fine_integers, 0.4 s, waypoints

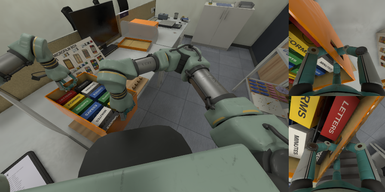R 333 43 201, 0 0 -100, -60 -80 0, 0, tips 0 -6 132, 5 3 133, -5 3 133. L 559 351 200, 0 0 -100, 59 81 0, 0, tips 0 6 133, 6 -3 133, -5 -3 133. Base. Head -10 52. Camera 99 -7 621, 60 -11 -79, -17 -98 0
33324,4284,20057,29804,-9899,69,0,0,-598,13225,480,303,13286,-549,288,13263,55862,35141,20019,9761,29829,-26,0,0,595,13258,563,-291,13306,-456,-305,13332,0,0,0,-1737,9082

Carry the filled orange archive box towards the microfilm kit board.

33422,4160,20330,29832,-9913,61,1890,0,1156,11694,-1845,-1056,10719,1742,-1000,10752,55986,35051,20323,9769,29844,14,1988,0,-1178,11682,-1801,1061,10726,1879,1097,10648,-957,740,1,-1742,9076
